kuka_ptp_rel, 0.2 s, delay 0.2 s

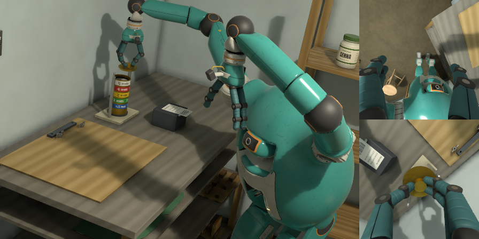R joints 77 134 -69 75 120 -92 -21, 256 -699 1056, 1 0 -100, 98 -20 1, 16, tips 0 -17 145, 12 16 146, -12 17 146. L joints 140 60 -67 90 -57 115 -18, 423 121 1205, 0 0 -100, 0 -100 0, 126, tips 0 75 145, 12 -74 147, -12 -74 147. Torso joints 411. Base. Camera 1378 1222 1774, -55 -74 -39, -83 53 15

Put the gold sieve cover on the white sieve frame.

R: PTP_REL {A1 0.21, A2 -1.38, A3 -3.39, A4 -1.75, A5 0.94, A6 2.44, A7 -1.91}
R: GRIP(1.7)
